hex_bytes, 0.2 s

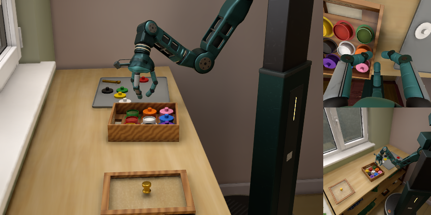R -75 610 1657, 1 100 -1, 34 0 94, 26, tips 0 -21 152, 18 11 153, -18 11 152. Base. Camera 710, 0 37 93, 100 0 0

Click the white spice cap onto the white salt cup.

9D79867E180A80D969D37800800800800800800800800800800800800
